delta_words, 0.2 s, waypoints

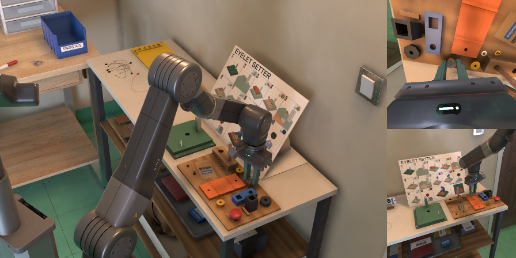R 188 1099 1232, 0 100 0, -69 0 72, 23. Base. Camera 1136, 0 59 81, 100 0 0

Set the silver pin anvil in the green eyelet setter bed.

R up 19 tipaway 0 close 9 B500500500
